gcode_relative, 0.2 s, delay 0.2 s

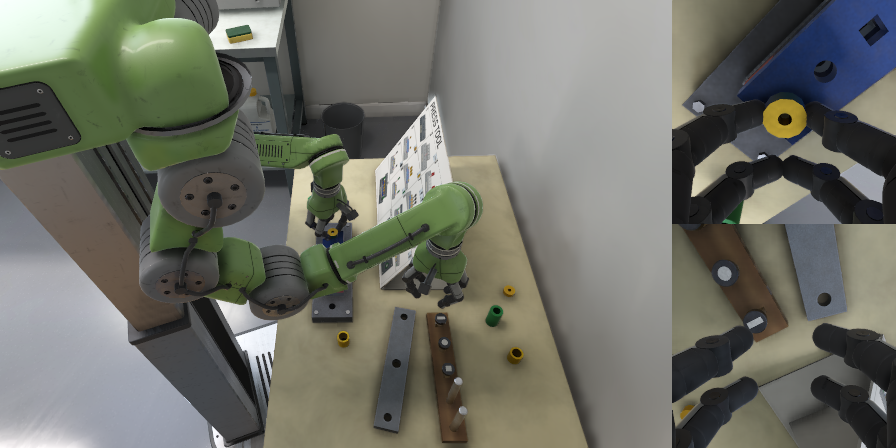R 408 -220 151, 0 0 -100, -69 73 0, 35, tips 18 -26 146, 18 25 146, -18 25 146, -18 -26 147. L 275 70 79, -3 7 -100, -90 -43 0, 19, tips 18 18 146, 18 -17 146, -18 -7 143, -18 6 143. Base. Camera 113 -603 927, 17 62 -77, 94 -32 -5

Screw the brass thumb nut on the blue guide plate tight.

T1 G91 G1 X0.0 Y0.0 Z0.0 A0.0 B0.0 C0.0 S34.5
T2 G91 G1 X0.0 Y0.0 Z0.0 A0.0 B0.0 C-0.3 S4.1
T2 M100 (index) 0.0 1.0 0.0
